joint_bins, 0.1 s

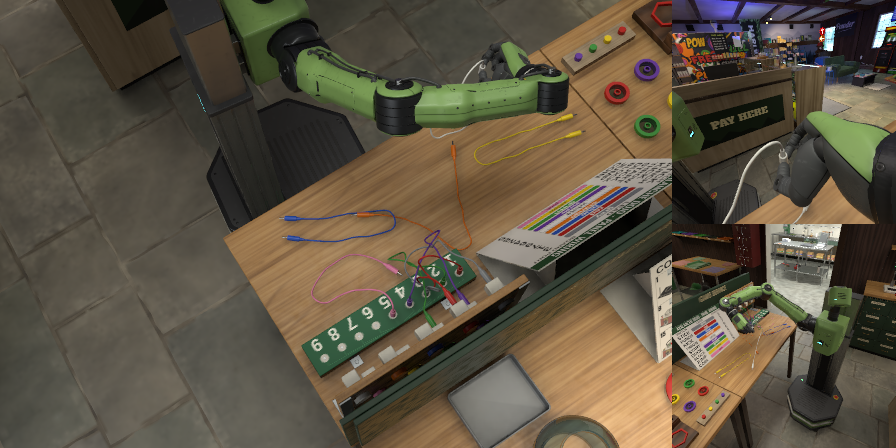R joints -17 126 73 98 127, 388 -367 1074, -47 40 -78, 61 79 4, 1, tips 18 35 106, 19 57 108, 7 45 63, -10 42 57. Torso joints 503. Base. Camera -194 -1085 2512, 10 35 -93, 90 -42 -6

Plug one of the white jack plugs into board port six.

128 128 128 128 128 0 128 128 128 128 128 128 128 128 128 128 128 128 128 130 128 123
